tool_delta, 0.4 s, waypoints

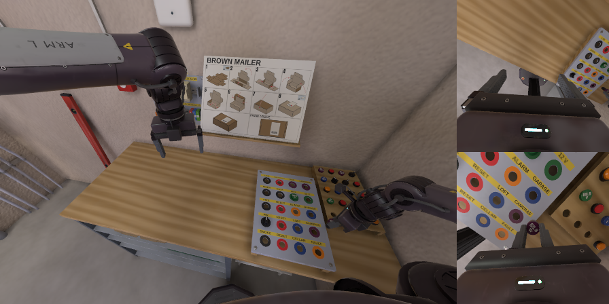R 405 601 236, -10 98 15, 83 0 56, 26. L -149 337 357, 0 100 0, 98 0 18, 110. Base. Camera 737, 0 69 72, 100 0 0

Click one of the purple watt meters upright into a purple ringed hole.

R513455517503500484475 L500500500500500500500 B500500500
